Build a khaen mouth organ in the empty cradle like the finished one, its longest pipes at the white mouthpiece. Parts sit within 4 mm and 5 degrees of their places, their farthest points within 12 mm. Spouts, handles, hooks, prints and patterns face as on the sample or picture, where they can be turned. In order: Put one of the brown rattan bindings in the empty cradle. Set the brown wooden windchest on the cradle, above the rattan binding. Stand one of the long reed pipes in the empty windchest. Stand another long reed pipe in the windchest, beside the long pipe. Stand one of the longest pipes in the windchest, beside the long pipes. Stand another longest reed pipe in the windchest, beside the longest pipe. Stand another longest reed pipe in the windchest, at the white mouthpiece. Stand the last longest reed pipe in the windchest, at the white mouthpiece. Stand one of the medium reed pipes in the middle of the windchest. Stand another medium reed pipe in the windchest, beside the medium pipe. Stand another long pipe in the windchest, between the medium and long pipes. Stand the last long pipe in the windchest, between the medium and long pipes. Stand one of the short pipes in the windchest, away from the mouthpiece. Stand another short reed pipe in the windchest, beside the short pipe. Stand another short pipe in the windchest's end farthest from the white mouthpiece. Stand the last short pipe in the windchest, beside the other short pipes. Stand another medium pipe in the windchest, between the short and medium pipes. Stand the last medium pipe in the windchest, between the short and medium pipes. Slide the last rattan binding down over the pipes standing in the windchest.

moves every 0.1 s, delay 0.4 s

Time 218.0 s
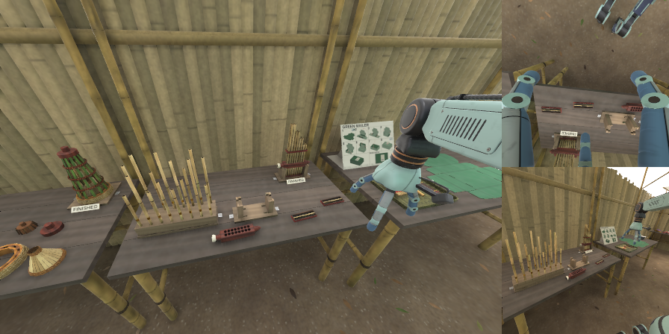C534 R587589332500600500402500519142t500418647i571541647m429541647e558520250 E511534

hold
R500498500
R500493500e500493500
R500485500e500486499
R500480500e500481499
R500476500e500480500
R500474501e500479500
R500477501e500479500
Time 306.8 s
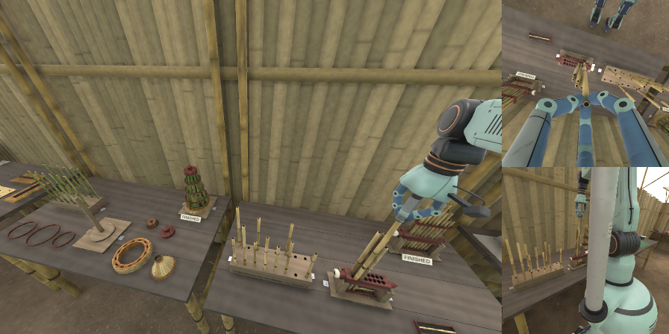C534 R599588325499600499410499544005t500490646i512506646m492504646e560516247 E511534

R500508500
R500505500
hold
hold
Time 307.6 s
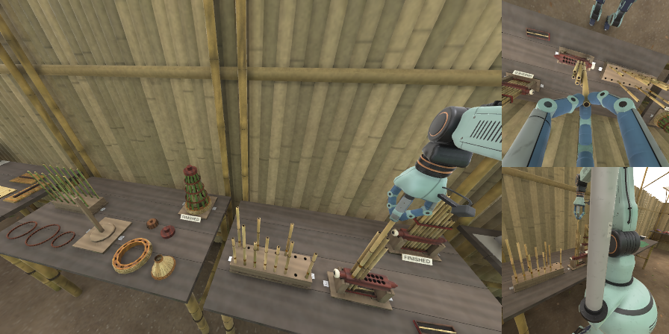C534 R600592328498600499410498544005t500490646i512506646m492504646e562517251 E511534

R500536500
R500531500
R500523500
R500516500
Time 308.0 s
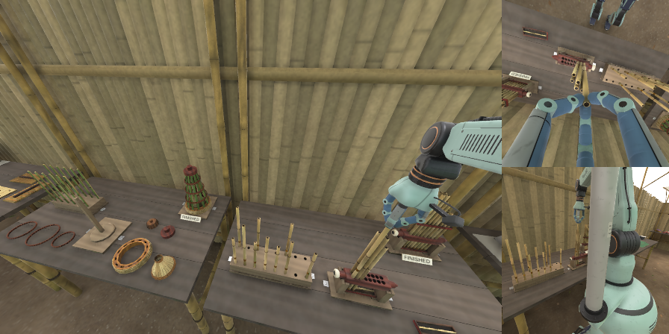C534 R600603328498600499410498544005t500490645i512506646m493504646e563518253 E511534

R500509500
hold
hold
hold
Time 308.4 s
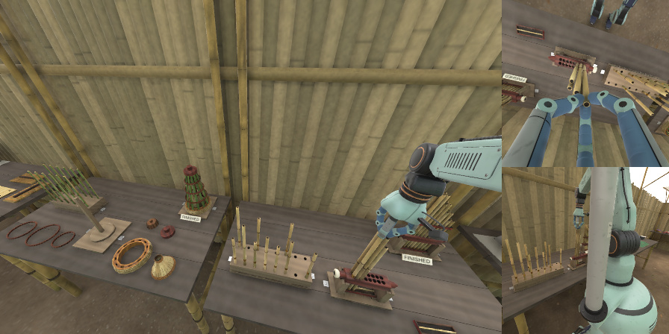C534 R600612328498600499410498544005t500490645i512506646m493504646e563519255 E511534

R500501500t500509496i487493493m512495494
R500500500t500501500i499500500m501500500
Rt500498500i502501500m498501500
R500499500t500497499i502501499m498501499
R500495500
R500490500i501500500
R500488500
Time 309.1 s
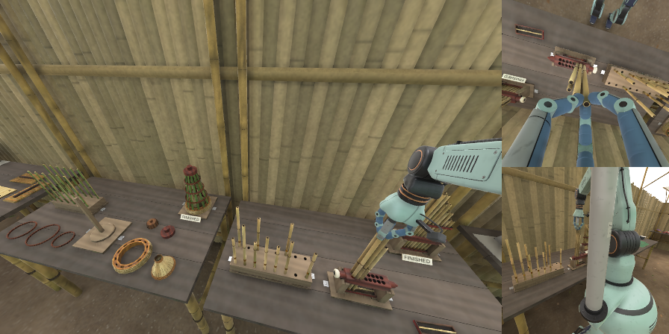C534 R600613328498600499410498544008t500489646i513507647m491505647e564519256 E511534

R500489500t500500501i499500501m497502501
Rt500499501
R500498500i499500500m497502501
Rt500499500
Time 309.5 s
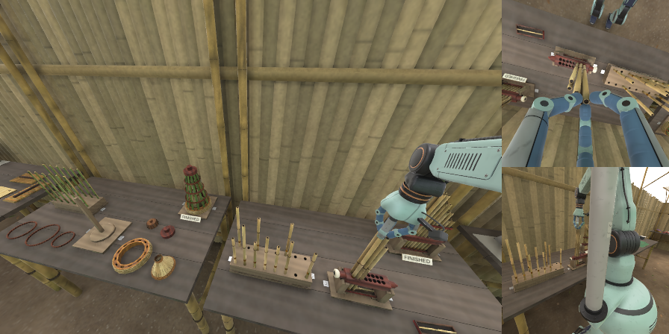C534 R599611328498600500410498544012t500486645i514508646m490506646e563519255 E511534

hold
Rt500504501i496498500m504497500
R500501500t500504501
R500503500t500504500i496498500m505497500
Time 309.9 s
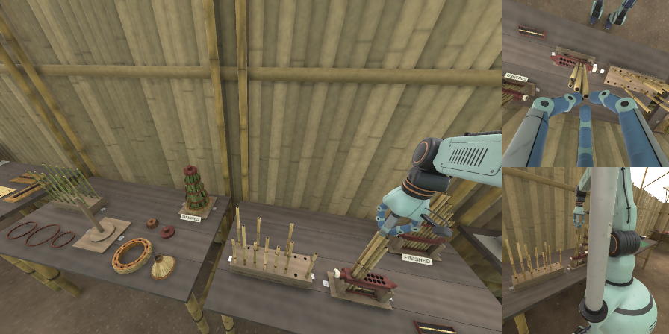C534 R599608328498600499410498544014t500485646i514508647m487507647e563518254 E511534

Rt500506500i496497500m505497500
R500501500i496497500m505498500
R500504500t500505500i496497500m505498500
R500508500t500503499m502499499
R500510500t500505497i494497497m507496496
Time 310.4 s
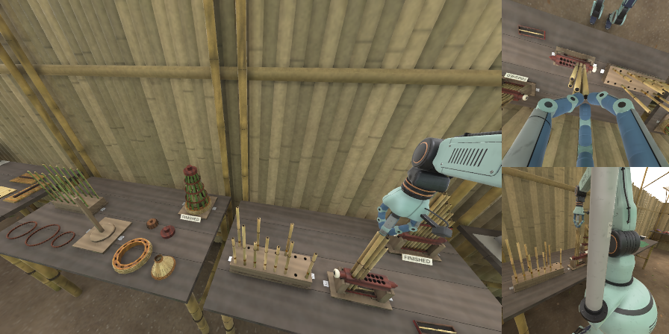C534 R599608328498600499410498544006t500489647i510506647m490505647e563519254 E511534

R500512500t500512493i487492491m515491490
R500513500t500518489i479488484m523487483
R500512500t500518489i479488484m523486483
Rt500518489i478487483m523486482
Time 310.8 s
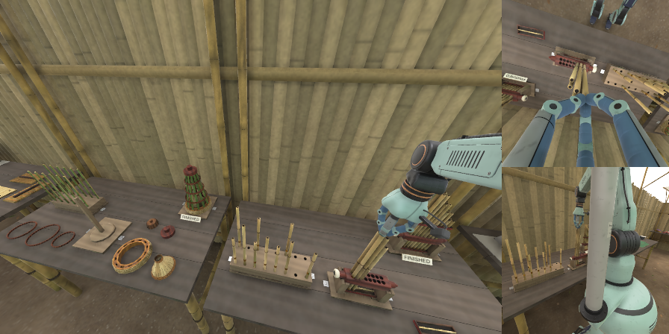C534 R599610328498600500410498544000t500493647i507504647m493504648e563519255 E511534

R500504500t500519488i477487482m524486481
Rm524485480
hold
R500502500m524485481
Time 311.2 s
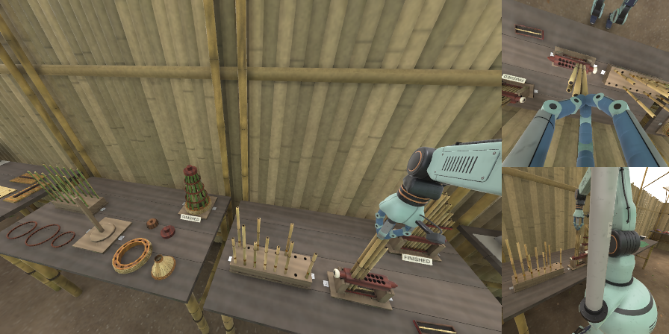C534 R600614328498600500410498544000t500494646i506504646m495504647e564519256 E511534

R500495500t500511492i485491488m515490487
R498488501t500495498i501501497m498500496
R491491502t500483501i513508501m486508500
R481499502t500484501i514509501m485509501
R467506504500499500500i512507502
R457510507t500495500
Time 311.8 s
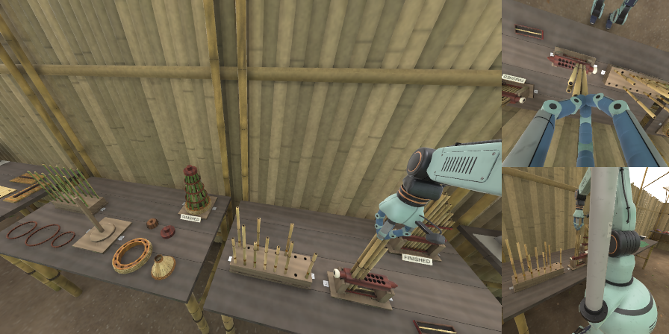C534 R599613328498600499410498544000t500494646i506503646m495504647e564519256 E511534

R451514508500499500500
R449515507500499500500
R448514507500498500500
R447514508
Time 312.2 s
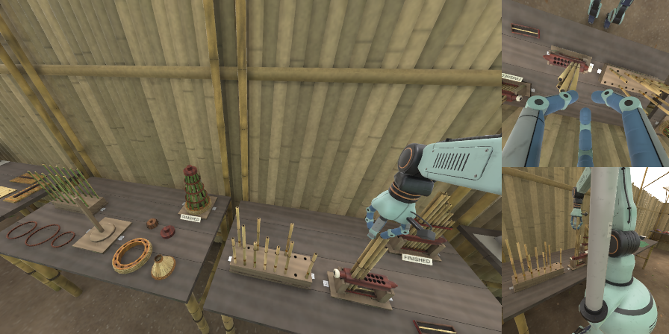C534 R589613329498600500410499543029t500477646i519511646m480511646e559518254 E511534

R447515508500499500500
R448515508501499500500
R450514507501499500500
R454514506500499500500
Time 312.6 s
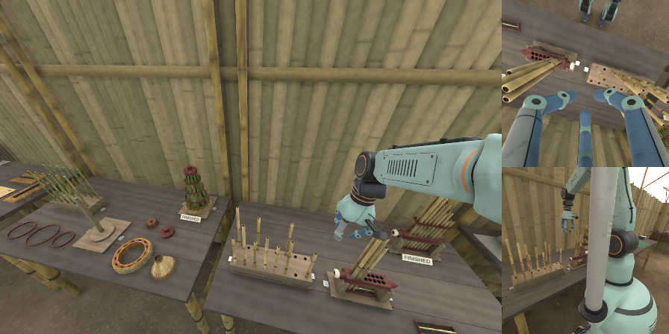C534 R569618332499600499409500542032t500476646i520512646m479512646e556518255 E511534

R464516505500499501500
R477518504
R489520502
R497519500
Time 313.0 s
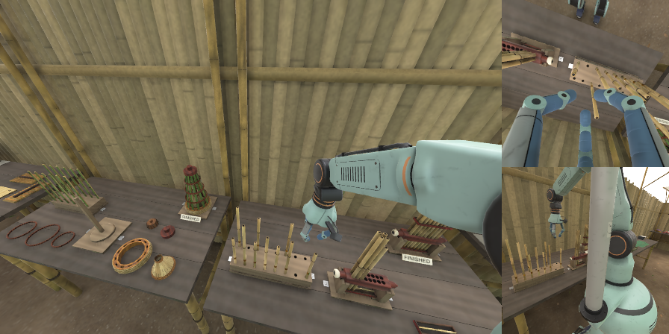C534 R544625336501600500408501540032t500476646i520512646m479512647e548520261 E511534

R500512500
hold
hold
hold
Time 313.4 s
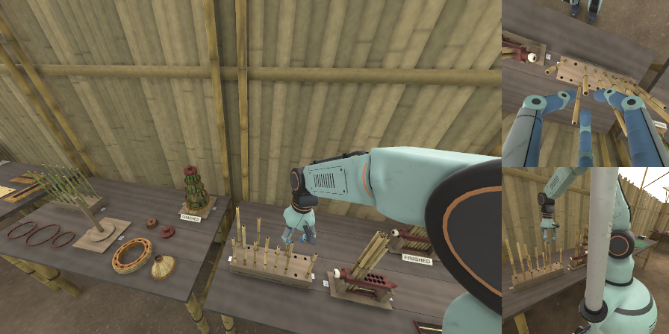C534 R535634337500600499408500540032t500476646i520512646m479512647e546523266 E511534

hold
R501504500t500504500i496498500m504497500
R501509500
R500510500t500504500i496498500m504498500
R500508500t500504500i496497500m504498500
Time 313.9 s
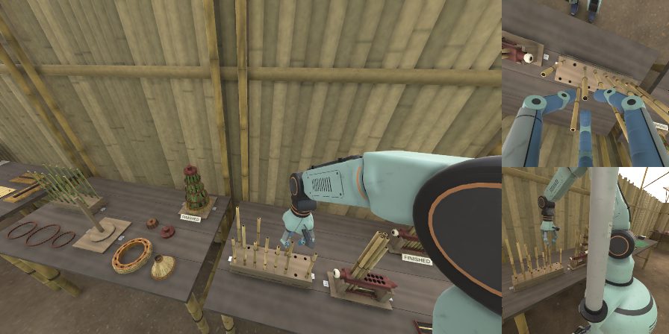C534 R535635337500600500408500539032t500476646i520512646m479512647e546523267 E511534

R500505500t500504500i496497500m504498500
Rt500504500i496497500m504497500
Rt500504500i496498500m504497500
Rt500504500i495498500m505497500
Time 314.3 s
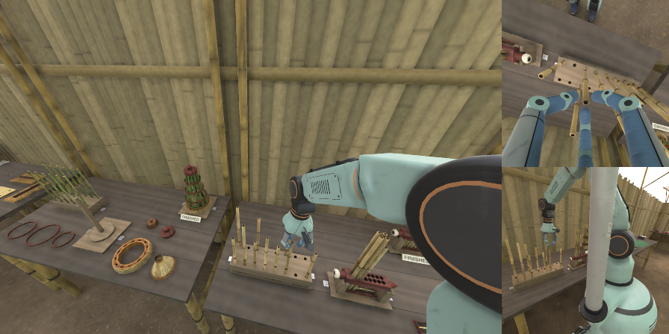C534 R536639337500600500408500539022t500481646i516509647m483510647e546524268 E511534

Rt500504500i495498500m505498500
R500498500t500504500i495497500m505498500
R500491500t500503499i495497497m506497497
R500482500t500510494i486492490m515491490
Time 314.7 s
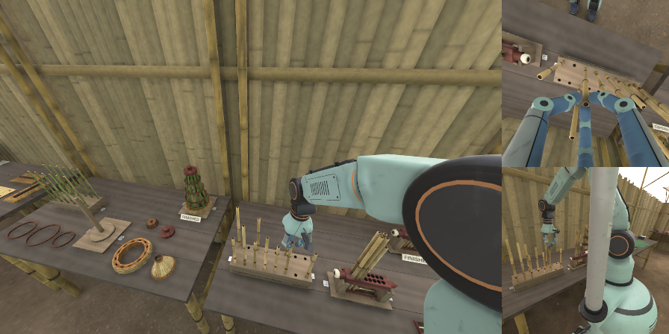C534 R536640338500600500408500539012t500485646i512507647m487507647e546524269 E511534

R500470500t500517490i478487483m522487483
R501462499t500518489i477487482m523487482
R505464497500499500500i478487483m522487483
R511470493
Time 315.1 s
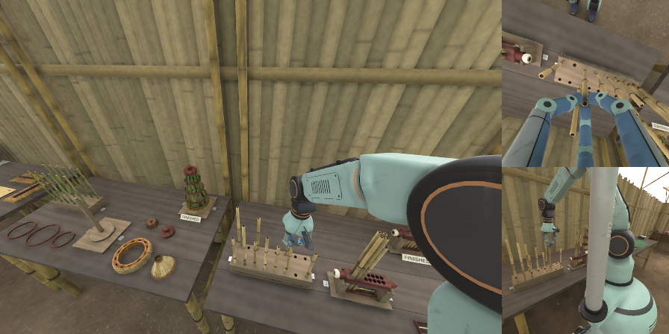C534 R536636337500600500408500539007t500487647i510505647m490505647e546523267 E511534

R521478485500498500500m521488484
R531484478500497500500
R538487475500497500500
R542486475500496500500
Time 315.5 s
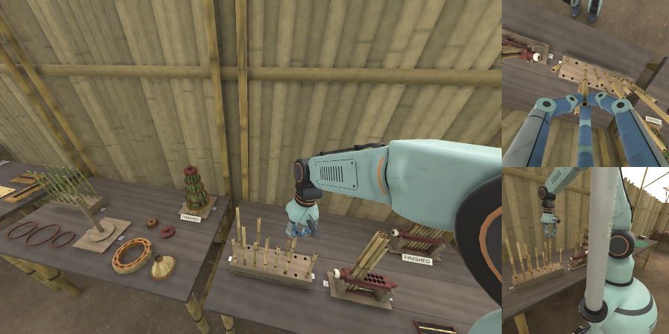C534 R538621336500600500408500539005t500488646i509505646m491505646e548519258 E511534

R546486481499496499500
R549487489499496499500
R551490493499496499500
R552493493500496500500
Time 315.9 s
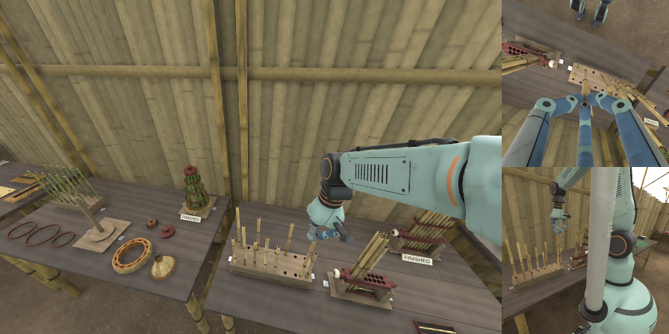C534 R551615327499600501406499535005t500488646i509505646m491505646e551516249 E511534

R553496493500496500500
R553499493500497499500
R553500494500496499500
R552501494500496499500
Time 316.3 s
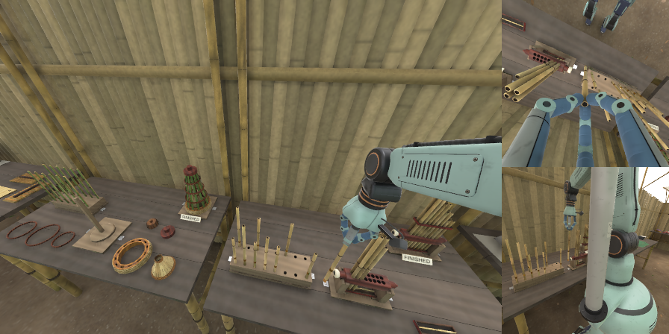C534 R572610322499600500404499529005t500488646i509505646m491505646e554514243 E511534

R548501495499497499500
R543501497499497499500
R532502501500498499500
R520503502500499499500
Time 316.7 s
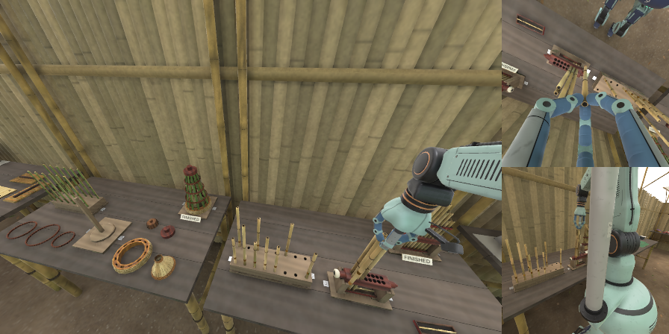C534 R595609319498600501403498523005t500488646i509505646m491505646e558515245 E511534

R510502502500499499500
hold
hold
hold
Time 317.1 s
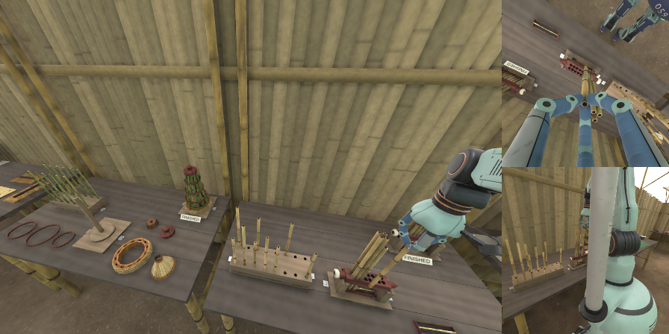C534 R613610318499600500402499520005t500488646i509505646m491505646e565518251 E511534

hold
hold
hold
R501500507
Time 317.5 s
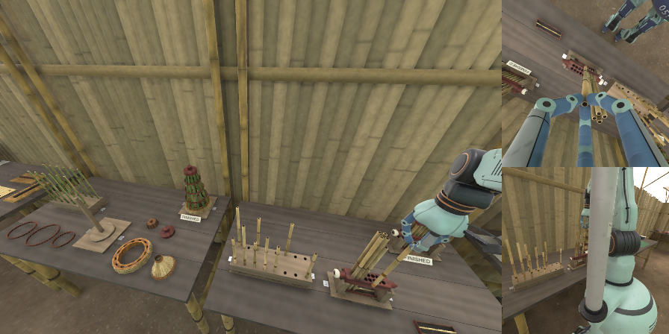C534 R613610318499600500402499519005t500488646i509505646m491505646e566518251 E511534

R502500514
R503500519500500499500
R503500521
R503501517i478487484m521487484
R502503511
R501505504
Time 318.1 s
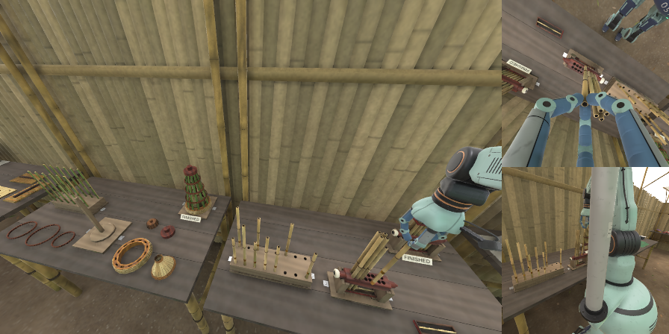C534 R614610321499600500402499519005t500488646i509505646m491505646e567519254 E511534

R500507501
R500508500
R500507500
R500505500
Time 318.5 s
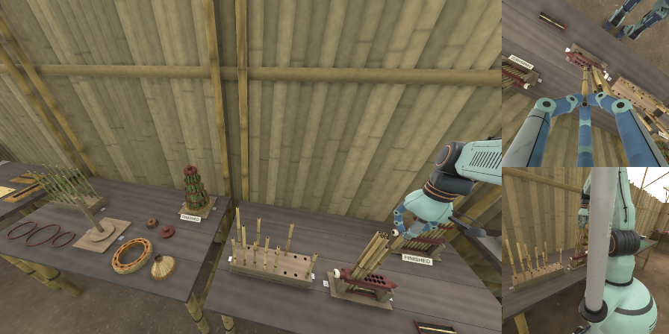C534 R615611328500600500402500519005t500488646i509505646m491505646e569522259 E511534

hold
hold
hold
R500510500
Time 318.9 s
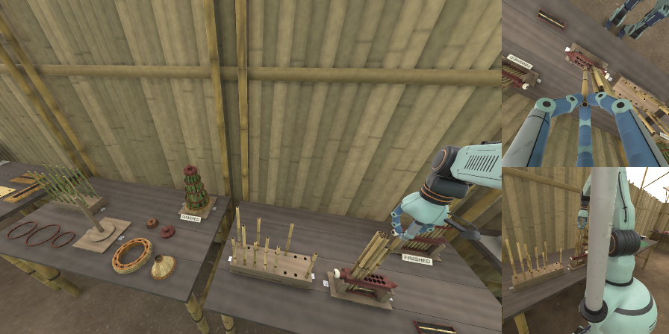C534 R615614328500600500402500519005t500488646i509505646m491505646e570522260 E511534

R500520500
R500528500
R500534500
R500538500
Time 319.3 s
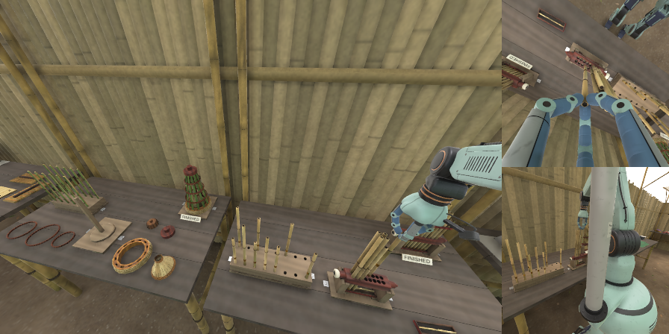C534 R615615328500600500402500519005t500488646i509505646m491505646e570522260 E511534

R500537500
R500533500
R500526499
R500520499
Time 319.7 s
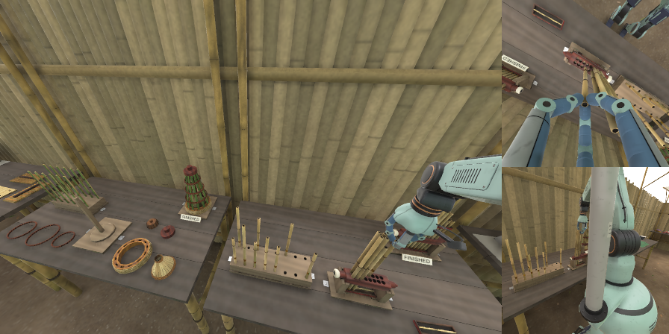C534 R615626328500600500402500519005t500488646i509505646m491505646e572524263 E511534

R500514500
R500509500
hold
hold
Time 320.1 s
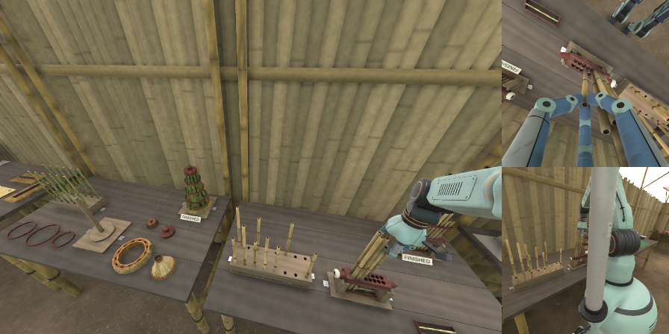C534 R615638328500600500402500519005t500488646i509505646m491505646e574527267 E511534

R500501500t500509495i489493493m511493493
R500499500t500501500i499500500m501500500
Rt500498500i502501500m498501500
R501498500t500496500i503502500m497502500
R501490500t500489500i510506500m490506500
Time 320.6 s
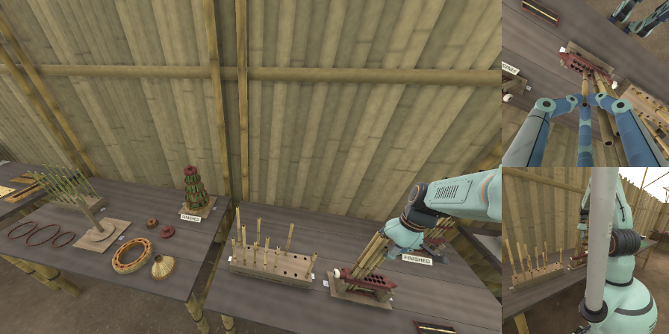C534 R615640328500600500402500519006t500488646i509505646m491505646e575528268 E511534

R500478500t500489500i511506500m489506500
R498464500t500494500i508504500m492505500
R495453501i503502500m497502500
R487451505
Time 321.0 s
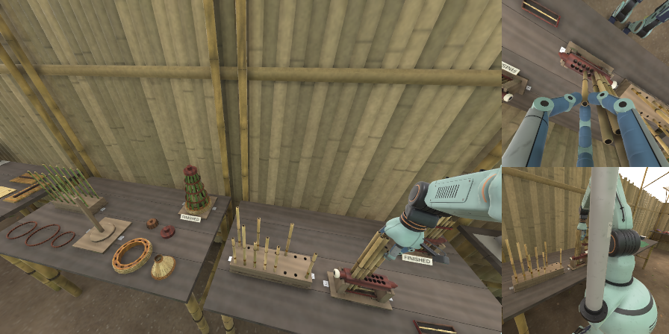C534 R615638328500600500402500519016t500482646i513508646m487507646e574527267 E511534

R477457509499501500500
R464471514499503500500
R454485518500504500500
R450499519500505501500
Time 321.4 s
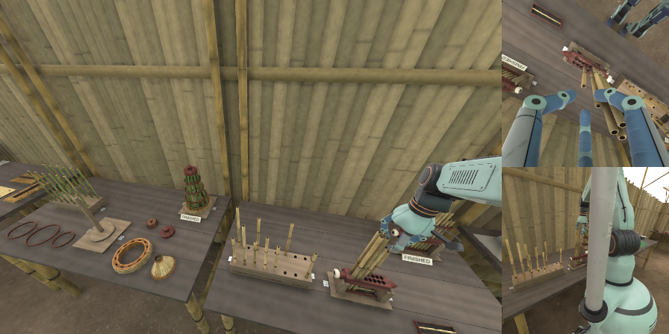C534 R614622329500600500402500519032t500476646i521512646m479512646e571524263 E511534

R449509519500505501500
R450514519500504501500
R450515519500504501500
R449515519500504501500
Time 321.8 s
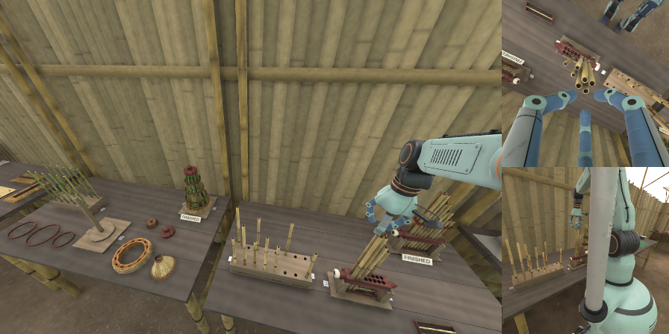C534 R597611335501600500403501524032t500476646i521512646m479512646e564521259 E511534

R450515519501504501500
R451515519501504500500
R451515519500504500500
R451514518500503501500
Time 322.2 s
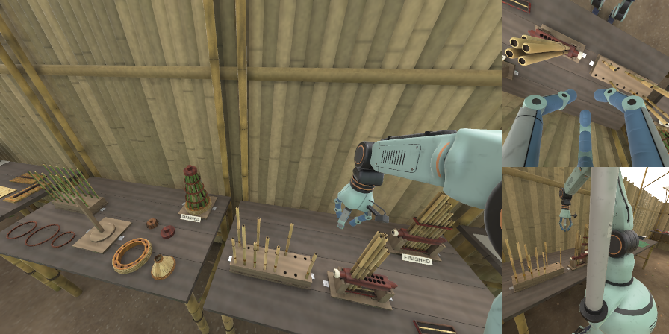C534 R575617344501600499405501530032t500476646i521512646m479512646e559522264 E511534

R454514517501503501500
R466516513501503501500
R477519509
R490520504
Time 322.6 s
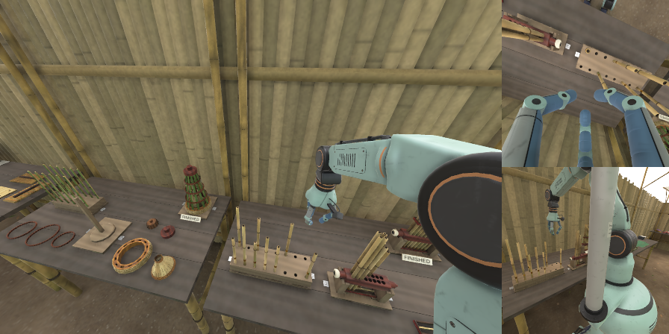C534 R550625353501600499407501536032t500476646i521512646m479512646e550527273 E511534

R498519501
R500512500
hold
R500500500
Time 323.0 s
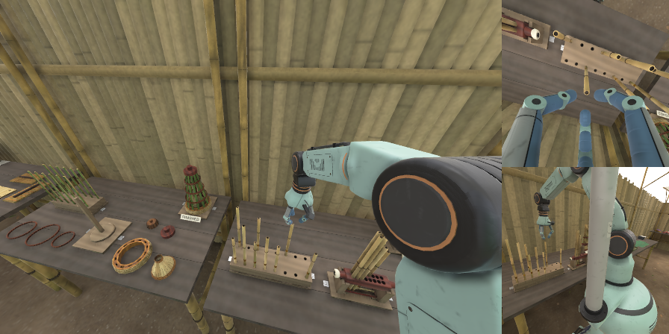C534 R539632357500600500408500539032t500476646i521512646m479512646e546531279 E511534

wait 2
R500505500t500504500i496498500m504498500
R500509499
R500511499t500504500i496498500m504498500
R500509500t500504500i496497500m504498500
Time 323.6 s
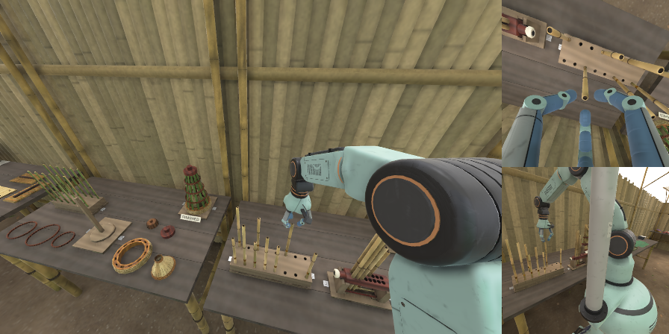C534 R539636357500600500408500539032t500476646i521512646m479512646e546532280 E511534

R500506500i496497500m504498500
Rt500504500i496497500m504498500
Rt500504500i496498500m504498500
Ri496498500m504497500
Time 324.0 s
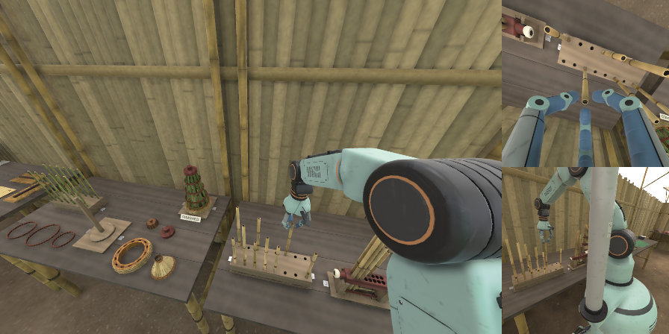C534 R539639357500600500408500539023t500481646i517510646m483510646e546533282 E511534

Rt500504500i496498500m504497500
R500499500t500504501i496497500m504497500
R500491500t500499500i498499499m502499499
R500481500t500506496i490494493m510494493
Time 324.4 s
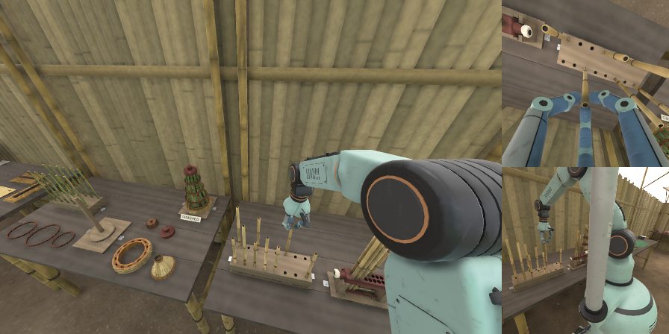C534 R539640357500600500408500539014t500485646i513507647m487508647e546534282 E511534

R500469500t500514492i481489487m519489487
R501461500t500519489i477487483m523487483
R506464496t500518490i478488484m522488484
R513471492
